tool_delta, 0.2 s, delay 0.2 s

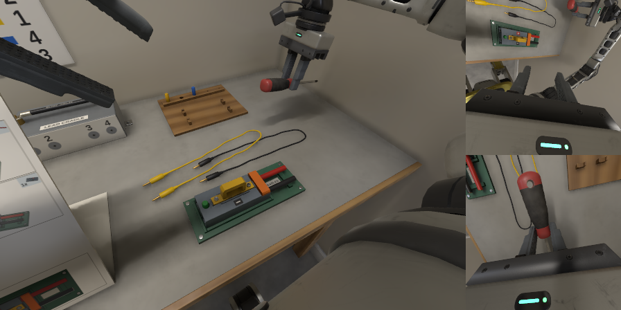R 146 247 486, -17 98 -9, -49 0 87, 26. L -89 59 152, 63 71 32, 63 -71 33, 50. Base. Head -30 47. Camera 375, 0 73 68, 100 0 0

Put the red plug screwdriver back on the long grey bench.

R451521577500486499490 L500500500500500500500 B500500500 E500500
